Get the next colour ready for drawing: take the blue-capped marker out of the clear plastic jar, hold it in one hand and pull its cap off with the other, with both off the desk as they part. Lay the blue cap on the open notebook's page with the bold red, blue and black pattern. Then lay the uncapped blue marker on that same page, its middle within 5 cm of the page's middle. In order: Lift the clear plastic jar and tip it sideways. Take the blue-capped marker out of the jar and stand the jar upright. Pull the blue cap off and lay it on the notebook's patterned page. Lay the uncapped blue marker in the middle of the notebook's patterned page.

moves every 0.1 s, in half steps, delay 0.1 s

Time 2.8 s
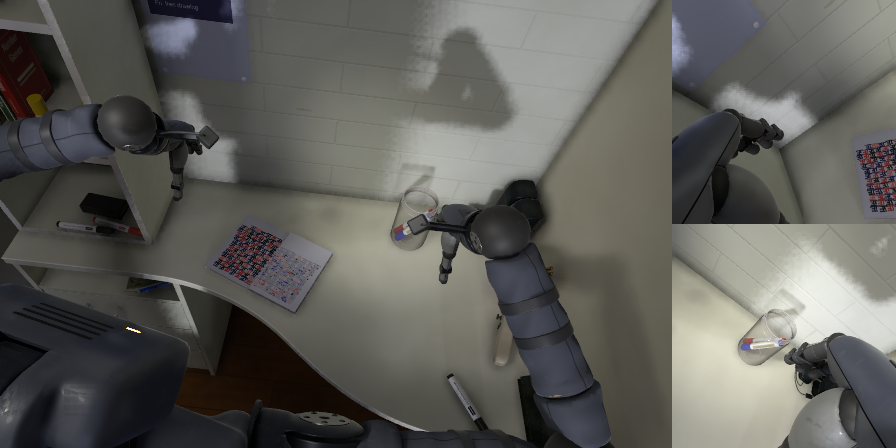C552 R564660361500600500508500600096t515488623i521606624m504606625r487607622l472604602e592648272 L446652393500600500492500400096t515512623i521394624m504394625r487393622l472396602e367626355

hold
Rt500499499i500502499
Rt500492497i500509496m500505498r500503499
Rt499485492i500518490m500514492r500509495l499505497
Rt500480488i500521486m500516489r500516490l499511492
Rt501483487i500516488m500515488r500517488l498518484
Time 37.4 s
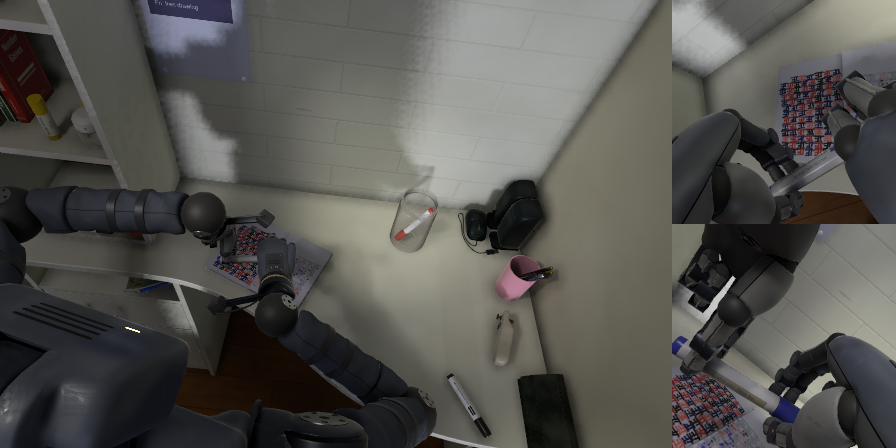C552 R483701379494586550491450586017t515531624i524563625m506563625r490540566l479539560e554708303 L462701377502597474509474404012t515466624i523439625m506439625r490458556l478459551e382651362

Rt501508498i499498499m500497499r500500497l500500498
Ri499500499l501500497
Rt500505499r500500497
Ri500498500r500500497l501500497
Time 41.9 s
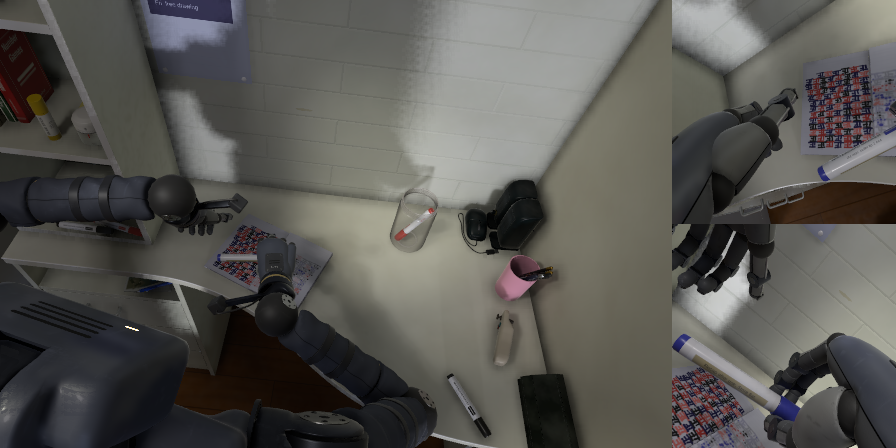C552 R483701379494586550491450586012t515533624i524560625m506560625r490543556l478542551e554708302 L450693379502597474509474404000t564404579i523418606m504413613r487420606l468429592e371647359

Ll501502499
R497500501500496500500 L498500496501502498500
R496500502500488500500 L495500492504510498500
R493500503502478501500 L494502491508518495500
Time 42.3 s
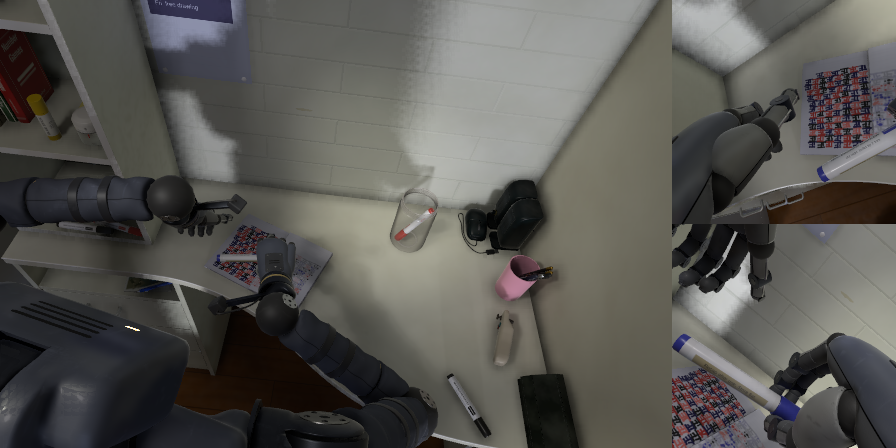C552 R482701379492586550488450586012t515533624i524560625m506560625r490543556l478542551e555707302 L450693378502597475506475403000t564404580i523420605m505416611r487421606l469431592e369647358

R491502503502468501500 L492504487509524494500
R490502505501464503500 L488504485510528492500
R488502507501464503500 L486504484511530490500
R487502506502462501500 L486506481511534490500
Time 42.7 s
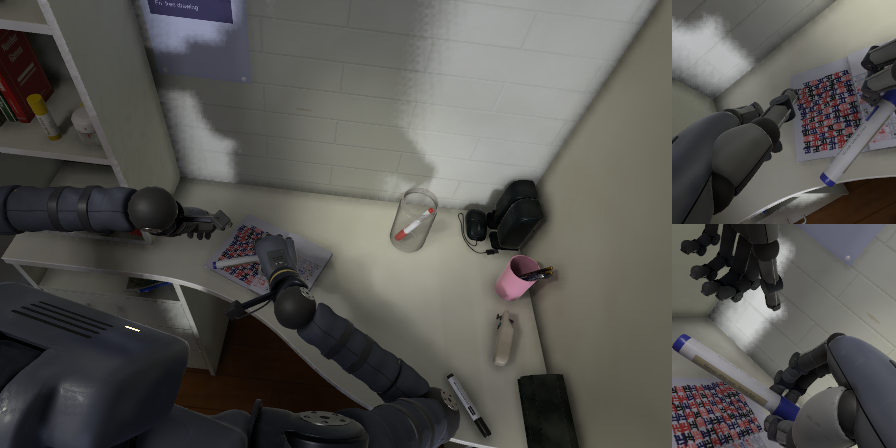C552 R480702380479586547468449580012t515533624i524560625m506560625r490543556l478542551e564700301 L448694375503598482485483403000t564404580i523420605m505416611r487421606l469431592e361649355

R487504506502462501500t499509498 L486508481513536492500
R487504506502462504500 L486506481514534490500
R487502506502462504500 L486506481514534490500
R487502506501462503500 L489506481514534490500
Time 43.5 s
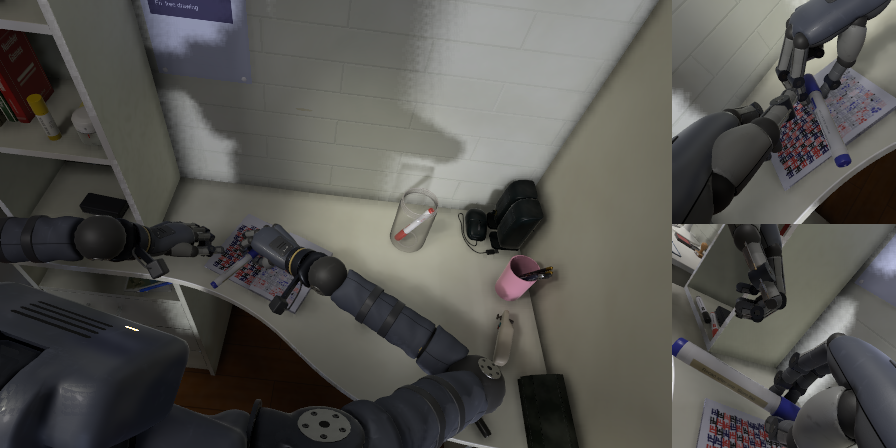C552 R473703382456584531432446550012t514533624i524560625m506560625r490543556l478542551e576676310 L445697368512599498439505421000t564404580i523420605m505416611r487421606l469431592e343654342

R494502506499476502500e503448533 L513508487509524494500
R494502506500476500500e491490521 L516508486509522494500
R490502505502474501500e482530510 L519508486507522493500
R488502504501472503500t501510497i499497499m500494497e475546510 L524510485508526491500
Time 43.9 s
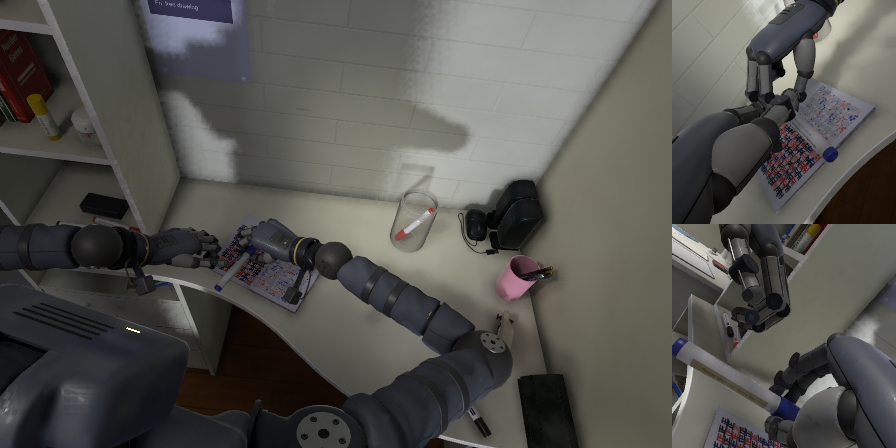C552 R472704383451584524426446539012t514533624i524560625m506560625r490543556l478542551e576670314 L448698365515599502428512432000t564404580i523420605m505416611r487421606l469431592e342655341

R485502505501466503500 L531514482511530490500
R484502506502462501500 L533516479513534492500
R486502507502462501500 L535514480514536490500
R486502507502462501500 L535514480514534490500
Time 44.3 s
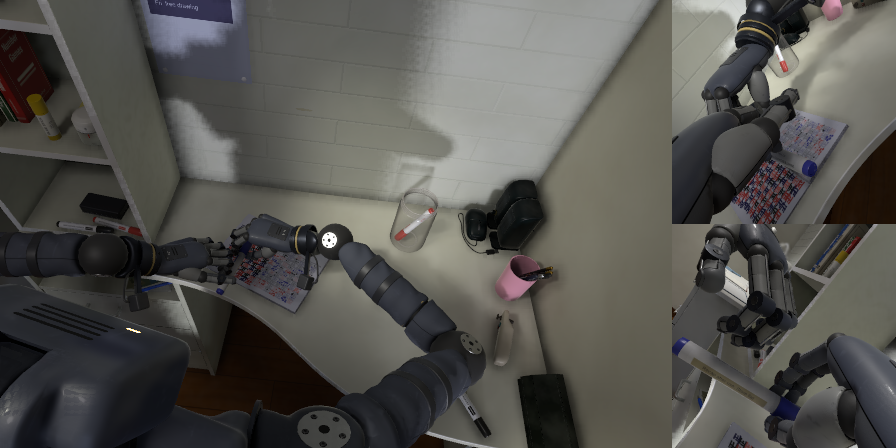C552 R468704384445583511419444519012t515533624i523560625m506560624r490543556l478542551e569679318 L455701362522597505415522452000t564404580i523420605m505416611r487421606l469431592e342658341

R484502506501462503500 L533516479511532490500
R485502509502464501500 L529514481511530490500
R485504509502466501500 L524510485510526492500
R487502506502472501500t501508498m500496499 L520508487508520495500
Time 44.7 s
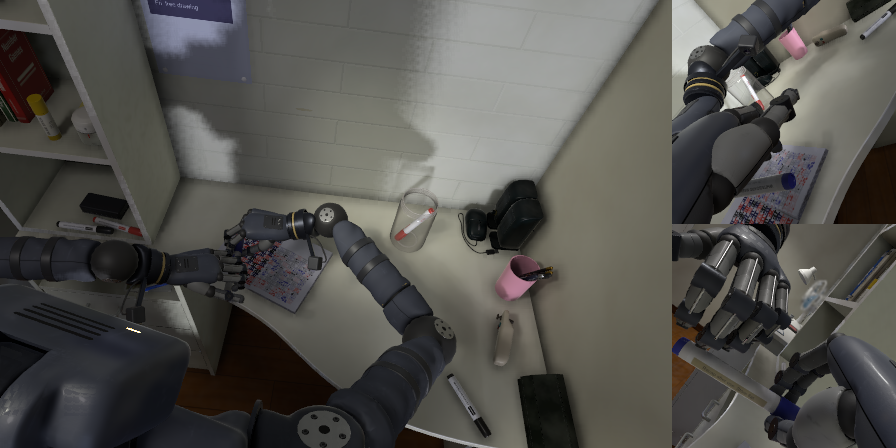C552 R465705385443582497418443496012t515533624i523560625m506560624r490543556l478542551e559683326 L462704358530595508408531476000t564404580i523420605m505416611r487421606l469431592e345661343

R492500502500480500500t501506498i500497499m500497499 L515506491505514496500
R497500501500488500500r500499501 L508502495502508497500
hold
Ri499498499
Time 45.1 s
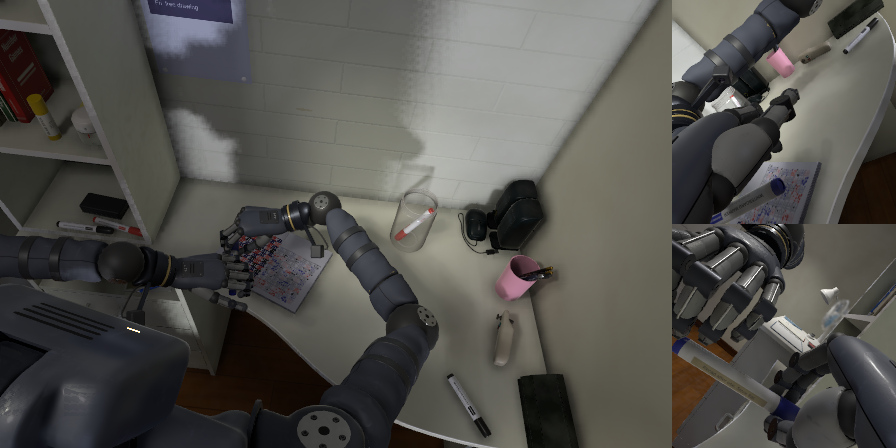C552 R464705385443582489420442485013t515533624i524560625m506560625r490543556l478542551e552683332 L465705356534594508407534485000t564404580i523420605m505416611r487421606l469431592e346661344

hold
hold
hold
L503512502502504501500
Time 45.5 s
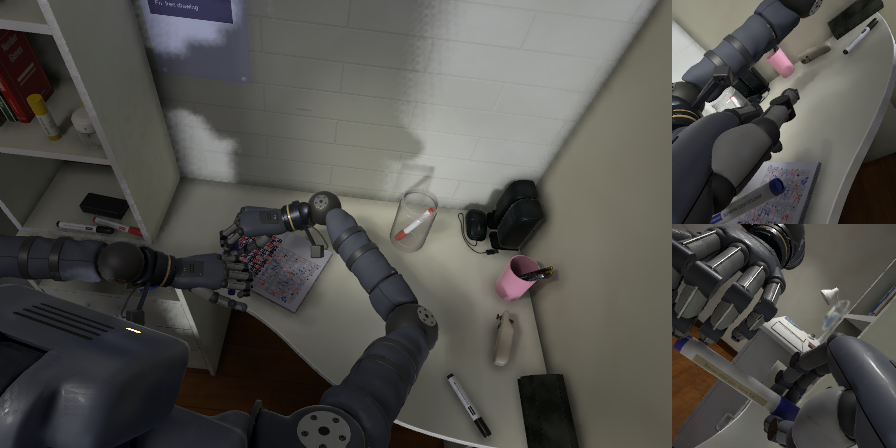C552 R464705385443582489420442485013t515533624i523561625m506560625r490542556l478542551e552683332 L464705356534594508407534485000t564404580i523420605m505416611r487421606l469431592e346661344

L508526505502508501500
L511536509502510501500e517496514
L511540512504510501500i500506496m500507495r500506496l500505496e519496515
L508538513504510501500e516496513
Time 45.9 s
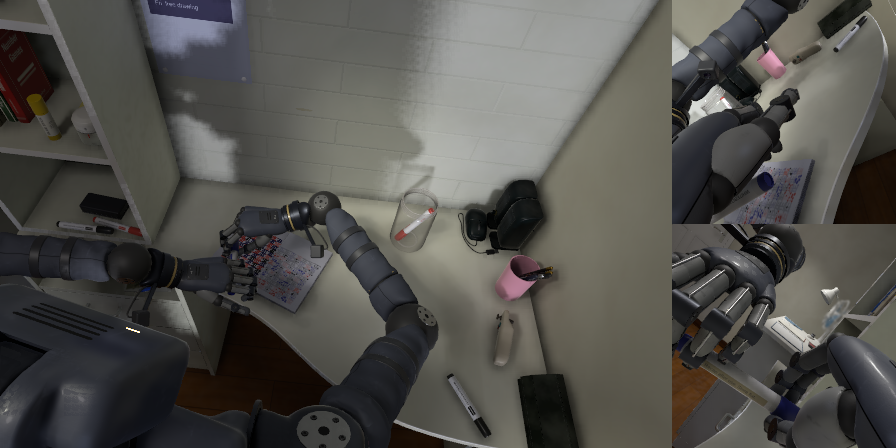C552 R464705385444582489420443485013t515533624i523561625m506560625r490542556l478542551e552683332 L466711358533594508406534491000t564404580i523420605m505416611r487421605l469431591e349661346

L503536509502508501500t499499500i500505496m500506496r500506496l500505496
L499528509t497499499i500504498m500505498r501504498
L496522507i500504498m500504498r501504498l501503498
L494516506i500503498m500503498
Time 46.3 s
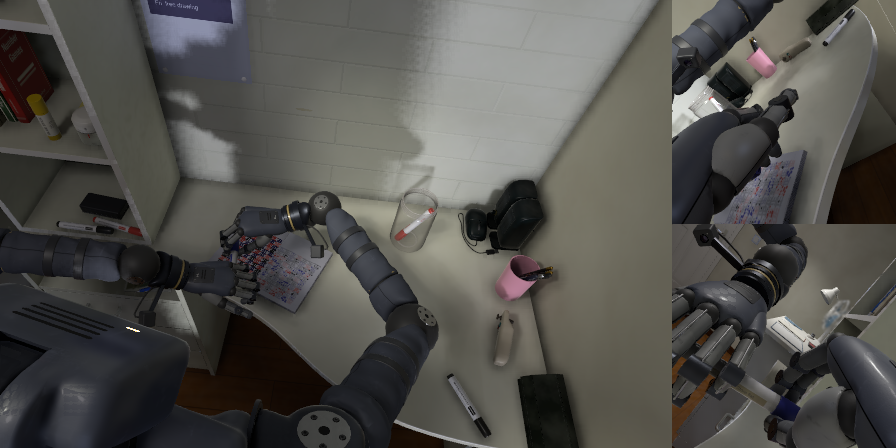C552 R464705385444582489420443485013t515533624i523561625m506560625r490542556l478542551e552683332 L467718360533594507406534496000t562403579i523427600m505425606r487429601l469437587e352660348

L495510504t503501501i500499502m500498502r500500502l500500501
L499504502t503501501
L500502500
hold
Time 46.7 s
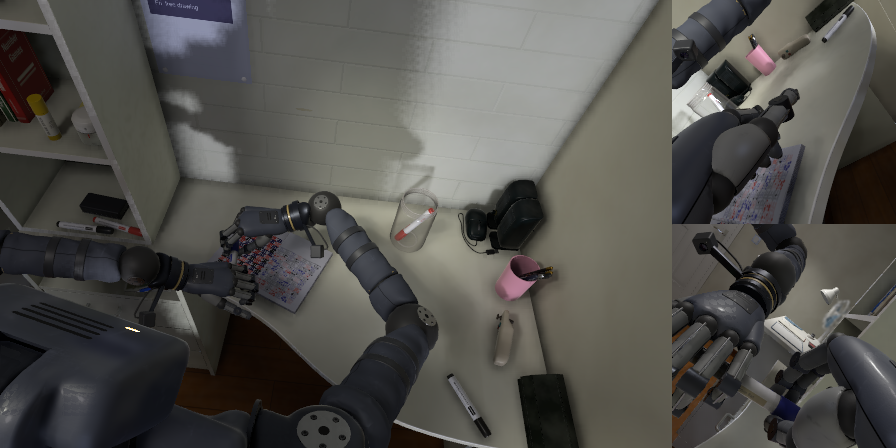C552 R464705385444582489420443485013t515533624i523561625m506560625r490542556l478542551e552683332 L466720361533594507406534496000t564404580i523427601m505424607r487430602l469438587e352661348

Li499509493m500511492r500510492l501508494
Li499511491m500512491r500511491l501509492
Li500510491m500511490r500510490l501508492
Li500508490m500509489r501508489l501506491
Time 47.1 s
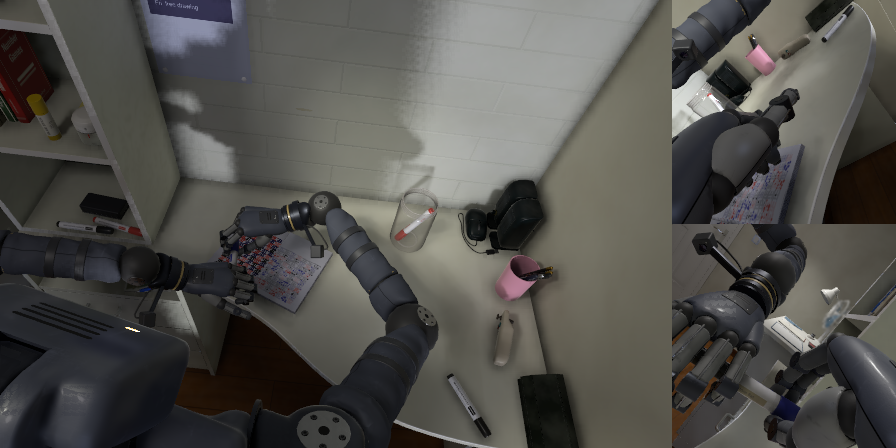C552 R464705385444582489420443485013t515533624i523561625m506560625r490542556l478542551e552683332 L466720361533594507406534496000t564404580i522437594m505435599r487439594l470445581e352661348

Li500501499m500502498r500501498l500501499
Lt499500500i500501498m501502498r500501498l500501499
Rt499506499i500497500l501500501 Li500501498m501502498r500501498l500501499
Lt498499500i500502497m500502497r500502498l500501498
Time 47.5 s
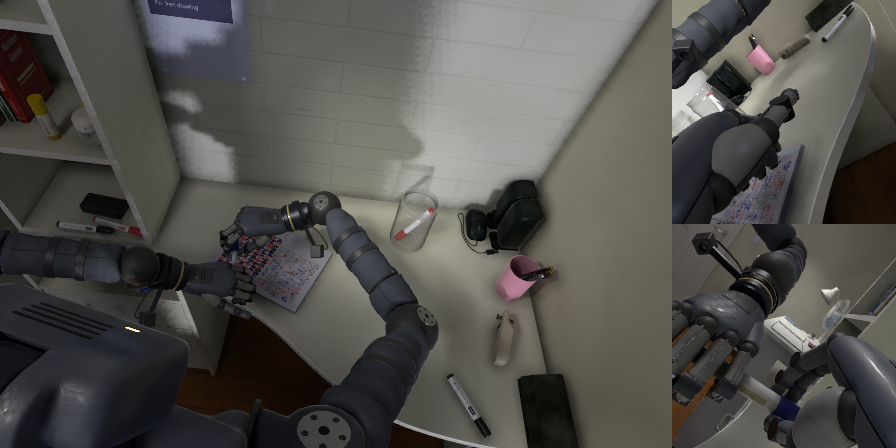C552 R464705385444582489420443485013t515533624i523561625m506560625r490542557l478542551e552683332 L466720361533594507406534496000t563404580i522441588m505440593r488444588l470449576e352661348

Lt496498499i500502497m500502497r500502497l500501498
Li500502497m500503496r500502497l500501498
Li500502497r500502497
L502500501t496499499i500502497m500502497r500502498
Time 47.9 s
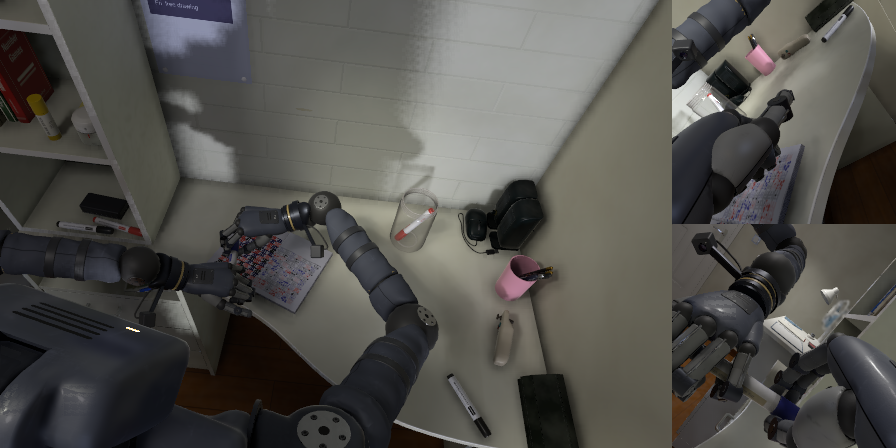C552 R464705386443582489420443485013t515533624i524561626m506560625r490542557l479542552e552683332 L466720361533594508406534496000t560402579i522444584m505443588r488446584l471450574e352661348

L503502502503500499500t496498499i500502497m500502497r500501498l500501499
R500500500 L503504502t496498499m500502497r500501498
L504504501i500501497m500502497r500501498
L504502501i500501497m500502497r500501498l500501499
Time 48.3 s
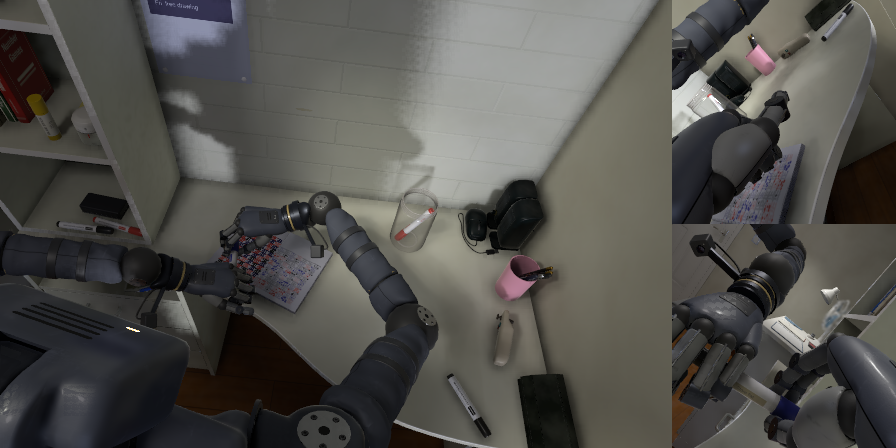C552 R463705386444582489420443485013t515533624i524561626m506560625r490542557l479542552e552683332 L467721361533594509406534496000t555400578i522446581m505445585r488448582l471451573e352662348

L504502501i500501497m500501497r500501498
L504504501503498499500i500501497m500501497r500501498l500501499
L504504501i500501497m500501497r500501498
L504504501502500501500i500501497m500501497r500501498l500501499
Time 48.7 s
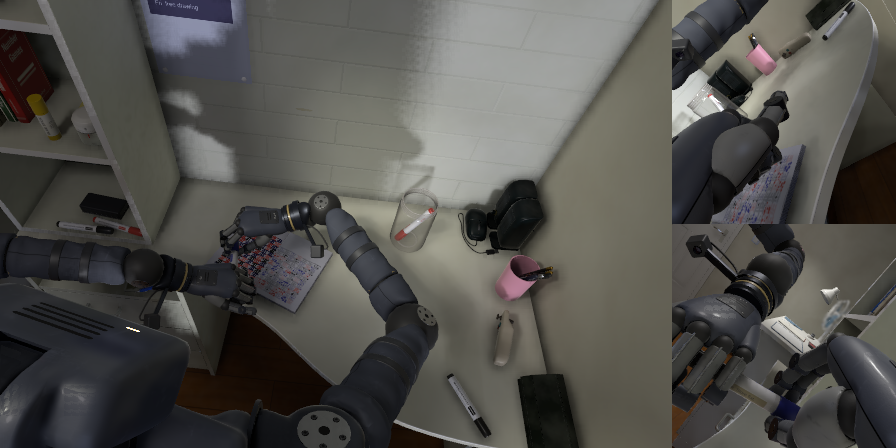C552 R464705386444582489420443485013t514533624i524560626m506560625r490542557l479542552e552683332 L468722361534594510406534496000t555400578i522447576m505447581r488449579l471452572e353664348

L504502501502500501500i500501497m500501497r500501498
Li500501497m500501497r500501498l500501499
L500500500m500501497r500501498
Li500501497m500501497r500501498l500501499
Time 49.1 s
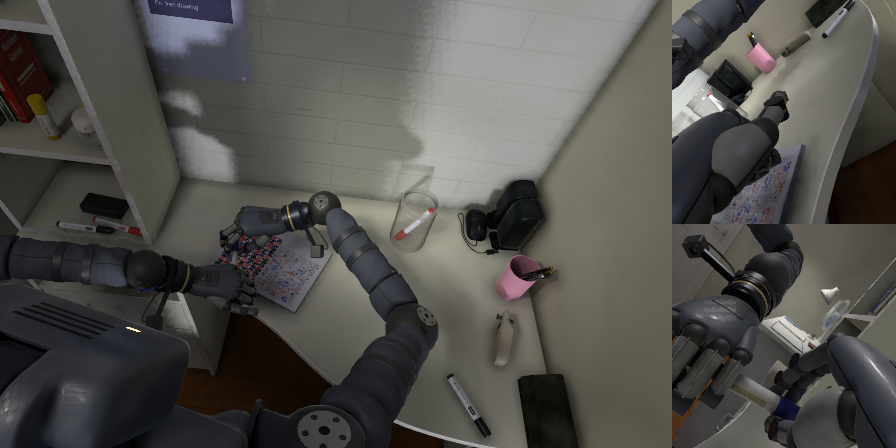C552 R464705386443582489420443485013t514533624i524560626m506560625r490542557l479542552e552683332 L468722361533594510406534496000t555400578i522448573m505448577r488450577l471453571e353665348

Lm500501497r500501498
Rt501505499i500498499 Li500500497m500501497r500501498l500500499
Rt500502500i500499500m500499500 Lt499500500i500500498l500500499
Rt500499500i500501500m500501500 Lr500500499
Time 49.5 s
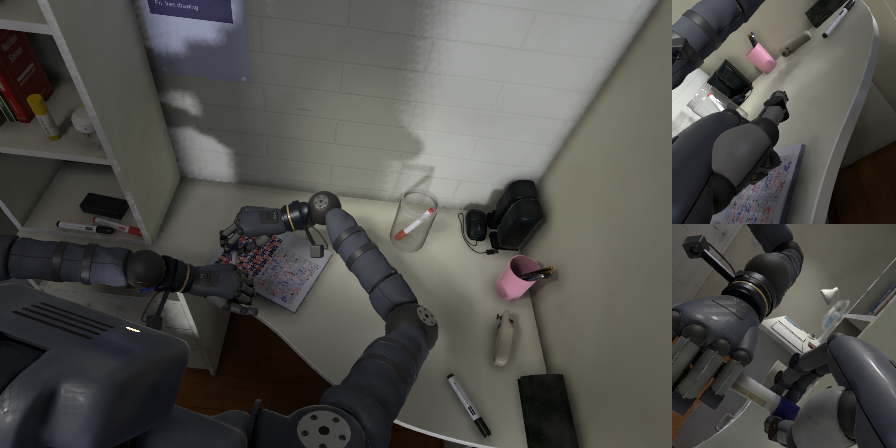C552 R463705386443582489420443485013t515533624i524561625m506560625r490542557l479542552e552683332 L468722361533594511406534496000t555400578i522449570m505450574r488451574l471454570e353665348

Rt500498500i500502500m500502500 Li500500499m500500499r500500499
Rt500497500i500504500m500504500 Lm500500499
Rt500496500i500505500m500504500 Lm500500499r500500499
Rt500493500i500508500m500507500r500500503l500500502 Li500500499m500500499
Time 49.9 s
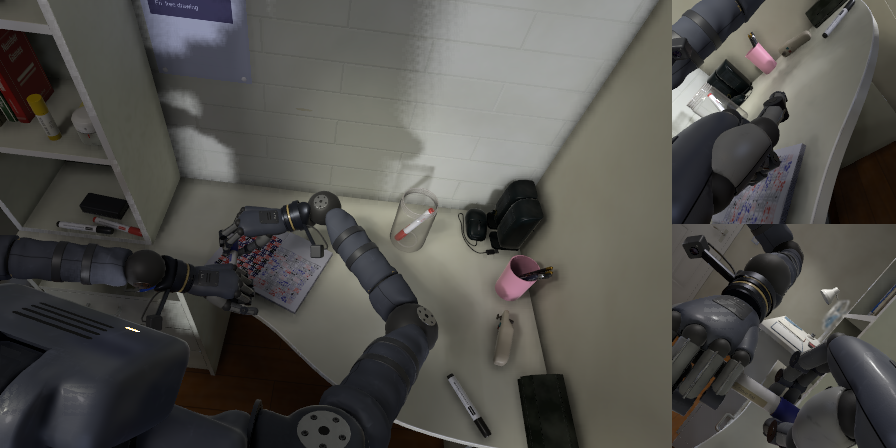C552 R463705386444582489420443485021t514529625i524565626m507564625r490542557l479542552e552683332 L468722361533594511406534496000t554400578i522449569m505450572r488451573l471454570e353665348

Rm500506500r500499504l500500503 Lm500500499r500500499
Rl500499504 Lm500500499
Ri500501500r500497504 Li500500499m500500499r500500499
Rr500498504l501497504 Lm500500499r500500499l500500499
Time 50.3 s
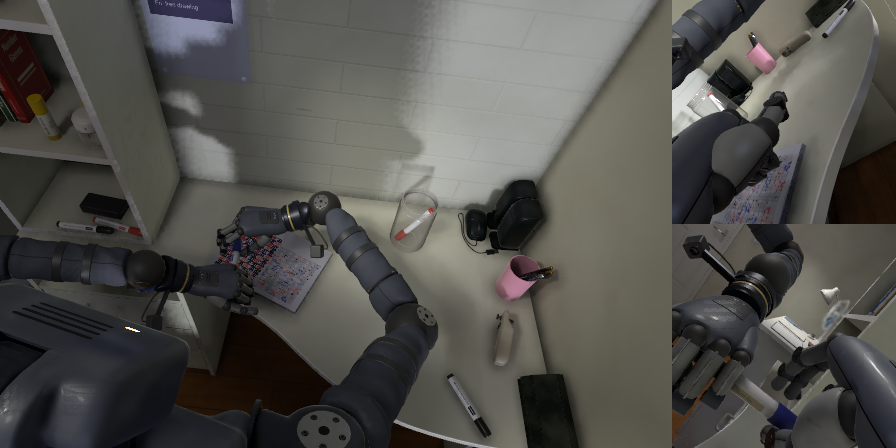C552 R463705386444582489420443485032t514524625i524571626m507570625r490541561l478541555e552683332 L468722361533594511406534496000t554400578i522449568m505450571r488451572l471454570e353665348

Rl501498503 Lm500500498r500500499
R500498500r500500502 Li500500499r500500499
R499496504r500500502l500500501 Lr500500499
R502496508r500501501 Li500500499m500500498r500500499l500500499
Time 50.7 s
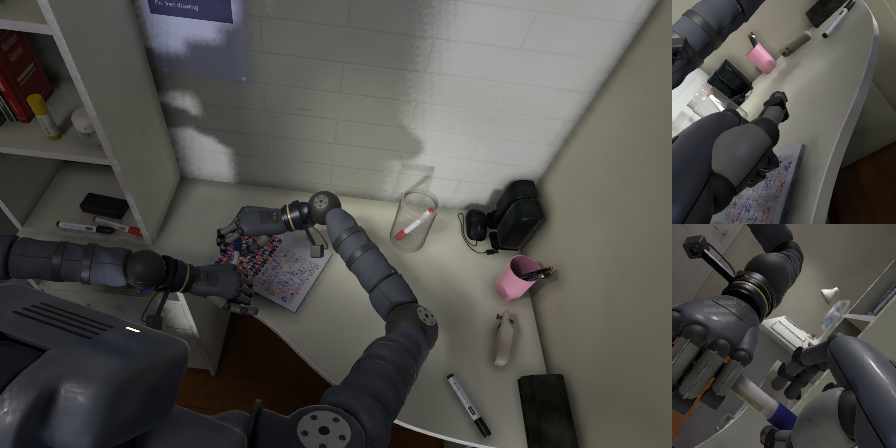C552 R464705386444582489420443485032t514523625i524571626m507570625r490539565l479539559e552683332 L468722361533594511406534496000t554400578i522449566m505450569r488451571l471454569e353665348

R503496509r500501501l500500501 Li500500499r500500499
R503494509 Lr500500499
Li500500499m500500498r500500498l500500499
R499498502 Li501500499
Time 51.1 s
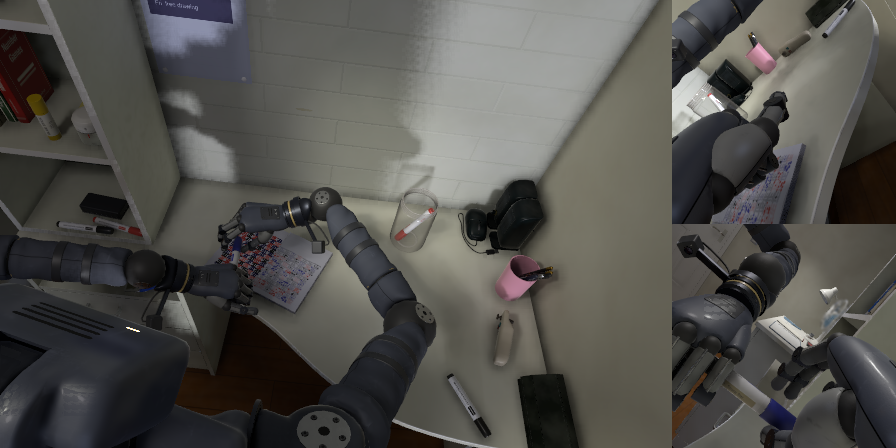C552 R464704388443582489420442485032t514523625i524571626m507570625r490540566l479539560e551682333 L468722361533594511406534496000t554400578i522449565m505450567r488451569l471454568e353665348

hold
Li500500499m500500498r500500498l500500499
R501500498500502500500t501501500i500499500m500499500
R504500493500510500500e522496488 Li500500498
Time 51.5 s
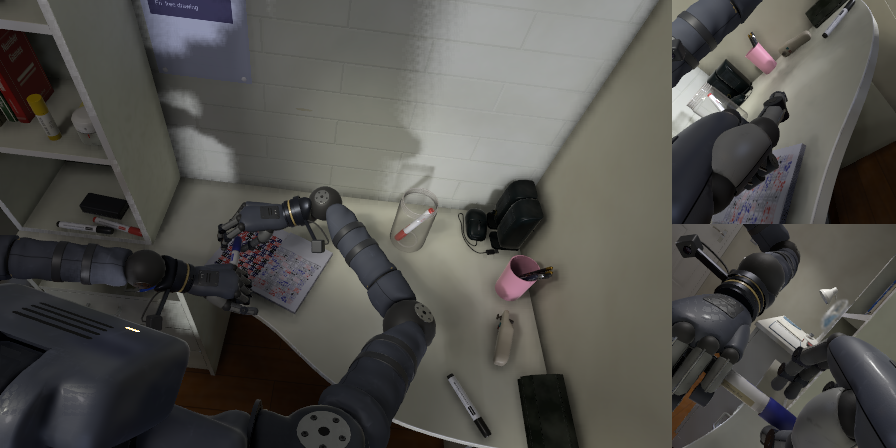C552 R464704388443582489420443485032t514523625i524571626m507570625r490540566l479539560e551682334 L468722361533594511406534496000t554400578i523449565m505450566r488451567l471454567e353665348

R507502490498518499500 Li500500499
R508504488498520499500 Li500500498m500500498r500500498l500500499
R507504490498518499500
R504502493
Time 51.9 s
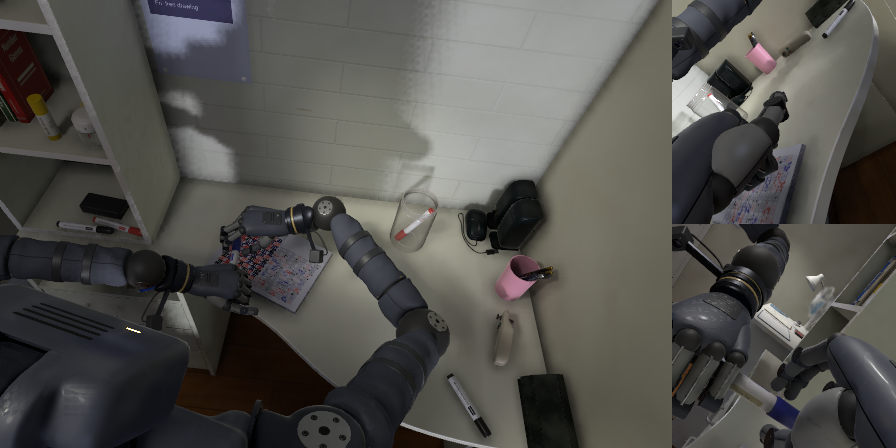C552 R465704386443582496418443497030t515524625i524570626m507569625r490540566l479539560e558682328 L468722361533594511406534496000t554400578i523449563m505451565r488452566l471454566e353665348

R501500498500504500500 Li500500498m500500498l500500499
Lr500500498
Rt500505500i500495500m500496501
Rt500511500i500489500m500489501 Li500500498m500500498l500500499
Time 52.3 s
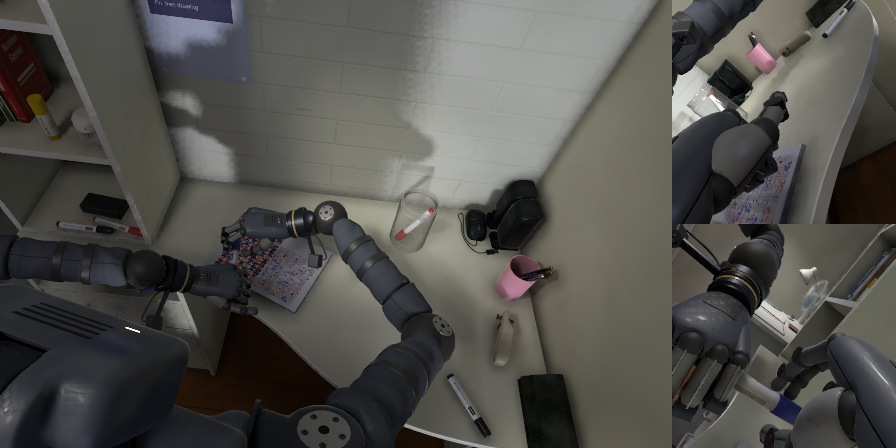C552 R465704386443582497418443498030t515524625i524569626m507569625r490540566l479539560e559682327 L468722361533594511406534496000t554400578i523450562m505451564r488452565l471454565e353665348

Rt500505499i500497499m500498499l500500499
Rt500508498i499496499m500497498r500500497l500501498
Rt501509497i499497498m499498497l501500497 Lm500500499
Rr500500497l501501497
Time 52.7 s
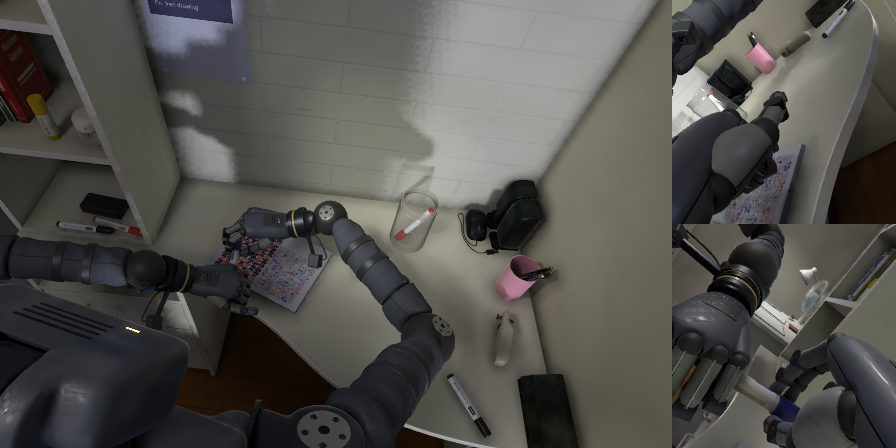C552 R465704386443582497418443498016t515533624i523563625m507564625r490540564l478539558e559682327 L468722361533594510406534496000t554400578i523451561m505452564r488452564l471454565e353665348

Rt501508498i500495499m500495499r500500497
Rr500500497l501500498
Rr500500497l500500498 Li500500498m500499497r500500498l500500499
Rt500508498i499494499r500500497l500500498
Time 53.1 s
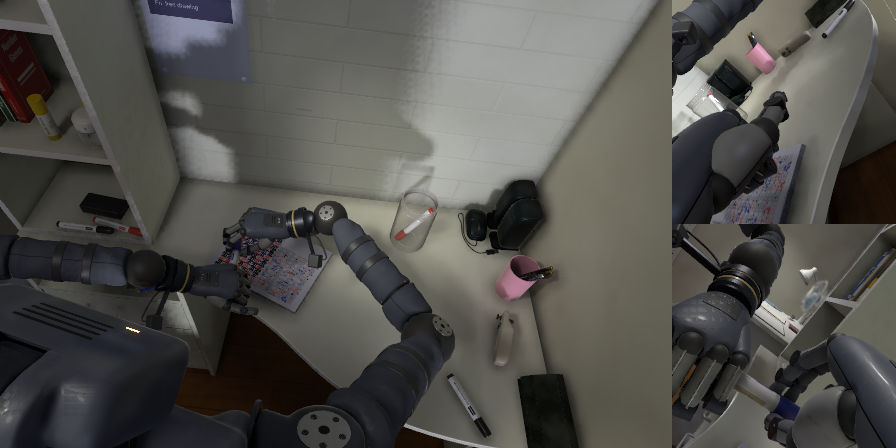C552 R465704386443582497418443498014t516534624i524563625m507563625r490540560l479540555e559682327 L468722361533594510406533496000t554400578i523451561m505452563r488452564l471454564e353665348

Rm499495498l500500498
Rt500507498i499496499m500496499 Li500499498r500500498l500500499
Rt500502499i500499499m500499499r500500501l500500501 Lm500499497
Rt500499500i500501500m500501500 Li501499498
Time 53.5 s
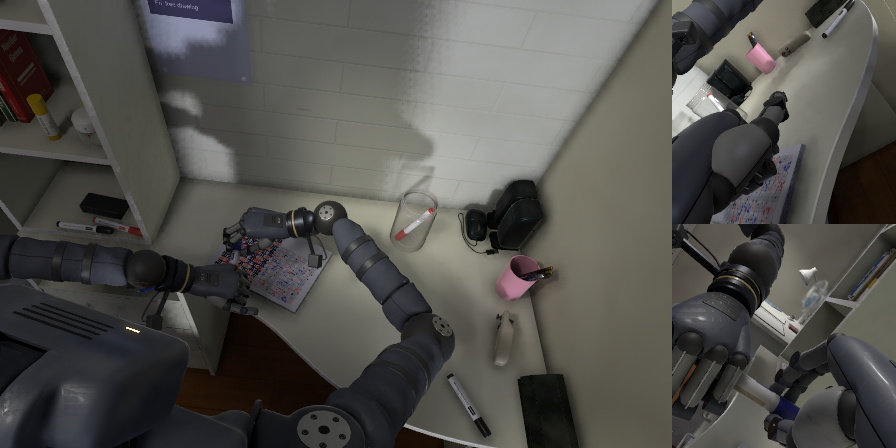C552 R465704386443582497418443498014t515534624i524562625m506563625r490540559l479540553e559682327 L468722361533594510406534496000t554400578i522452560m505452563r488453563l471454564e353665348

Rt500498500i500503500m500503500 Lr500500498l500500499
Rt500497500i500503500m500503500 Li500499498m500499497
Li500499498
Li500499498m500499497r500500498l500500499
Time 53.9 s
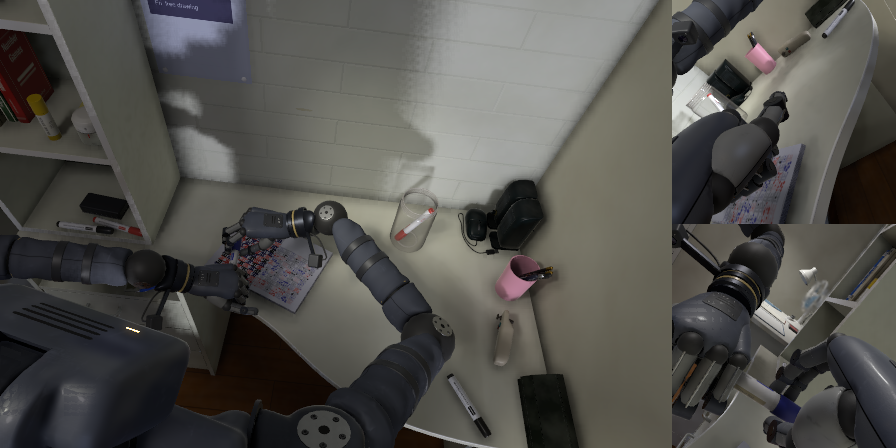C552 R465704386443582497418443498021t515530624i524566625m507566625r491540560l479540554e559682327 L468722361533594510406534496000t554400578i523452559m505453561r488454562l471454563e353665348

Li500499498m500499497
Li500499498
R501496498 Li500499498m500499497r499500498l500500499
R501494498t500503500i500496500m500497500r500500506l500499505 Li500499498
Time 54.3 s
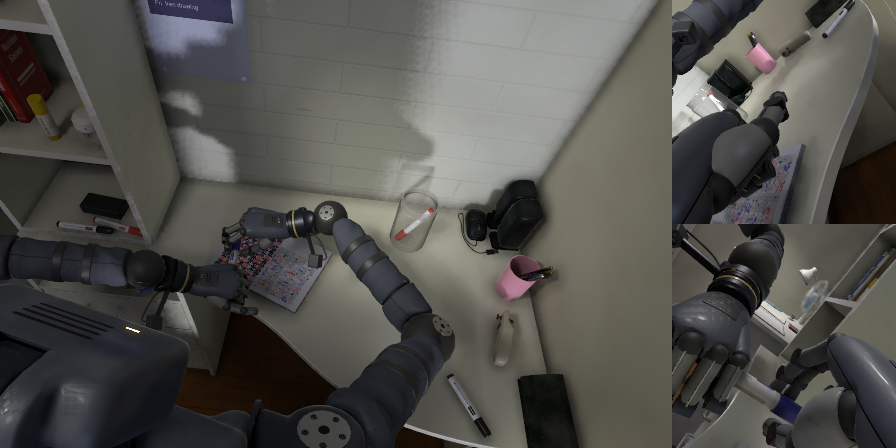C552 R465704386443582497418443498022t515530624i524566625m507567625r491540560l479540554e559682327 L468722361533594510406534496000t554400578i523453558m505454561r488455561l471454563e353665348

Rt500504500i500495500m500496500 Li500499498
Ri500495500m500496500 Li500499498m500499497r500500498l500500499
Rt500503500i499500500m500496500
Rt500501500i499498500m500499500
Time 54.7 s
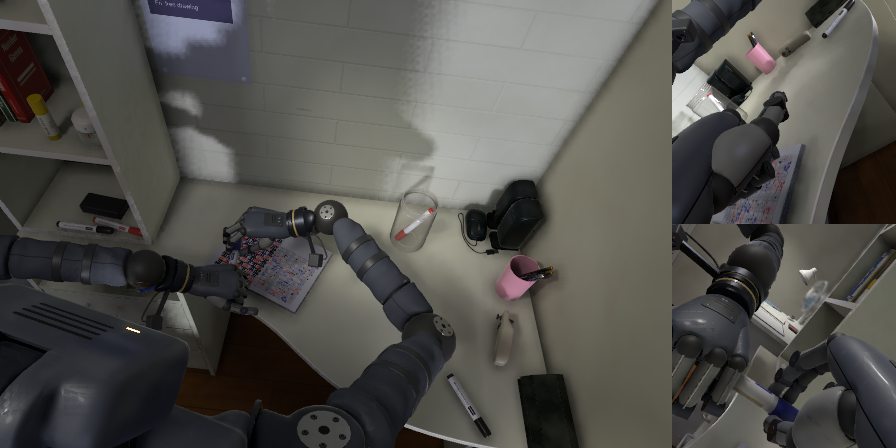C552 R466704386443582497418443498016t515532624i524563626m507564625r491540566l478539559e559682327 L468722361533594510406534496000t554400578i523453557m505455560r487455560l471455562e353665348

Rt500506499i499496499m500498499r500500498l501501499 Lm500499497r500499498l500500499
Rt501510497i499493498m499496498r500500497l501500497
Rl501500497
Rt501511497i499493498m500494498r500500497l501500497 Ll500500499
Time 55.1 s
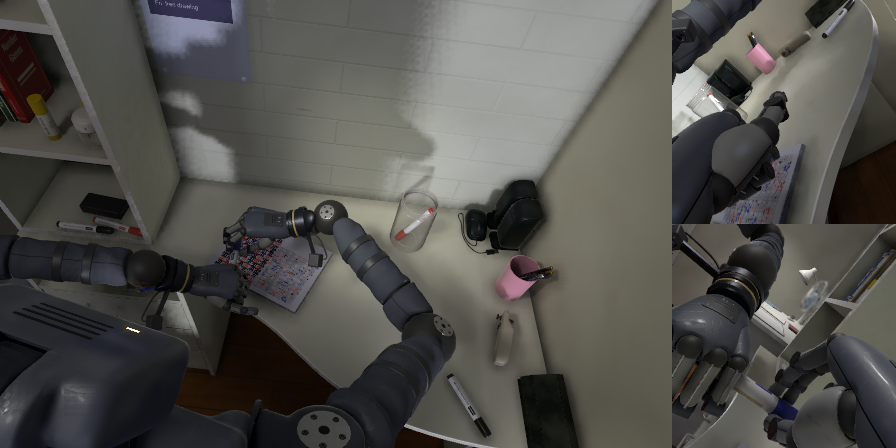C552 R466704385443582497418443498014t515534624i523562626m506563625r491540563l479539557e559682327 L468722361533594510406534496000t554400578i523454556m505455559r488456560l471455561e353665348

Rr500500497 Lm500499497r500499498
Rt500510497l500500498
Rr499500497l500500498
Lr500499498l500500499
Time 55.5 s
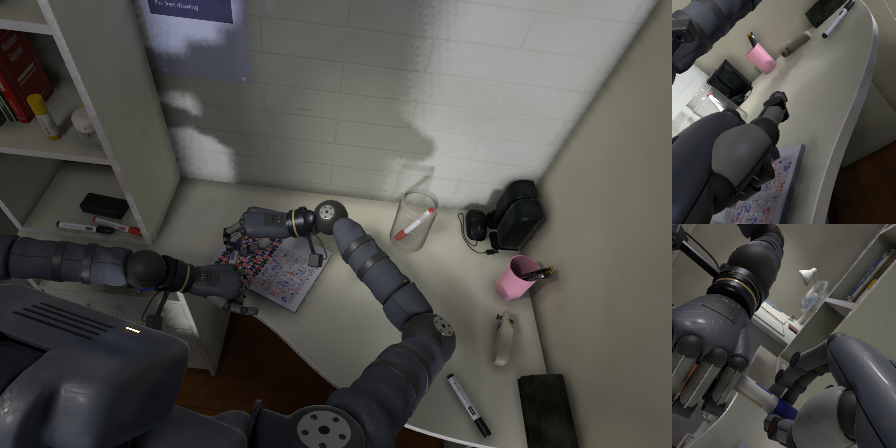C552 R466704385443582497418443498014t515533624i523562626m507562625r491540560l479539555e559682327 L468722361533594510406534496000t554400578i523454556m505456558r488456559l471455561e353665348

Rt501514495i499492497m499494497r500501498l500501498 Lm500498497
Rt502524490i498487495m499489495
Rt503531485i498483493m499485493r500501499 Lr500499498
Rt503532485i498482494m499485493r499501499l500501499 Ll500500499
Rm499484493r499501498
Ri497482493l500501499
R502500501t503531485m499485493r500501499 L499500497
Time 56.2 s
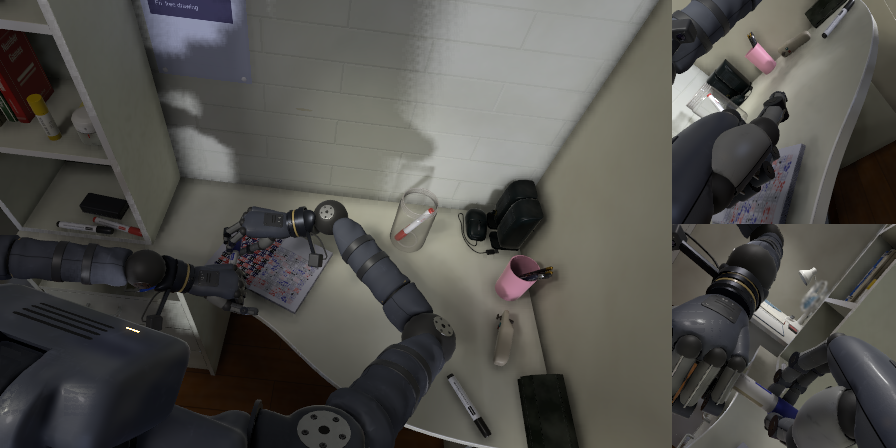C552 R466704386443582497418443498012t516535624i525561626m507562625r490542557l478541552e559682327 L468722361533594511406534496000t554400578i523454556m505456558r488456559l471456560e353665348

R501500503t502529487i497484494m499486494r500502499 L501500496l500500499
Rt502528487m499487494 L499498494r500499498
R501500506t501527488i497485494 L498498492
R502500508t501526489m499488495 L499498490m500498497
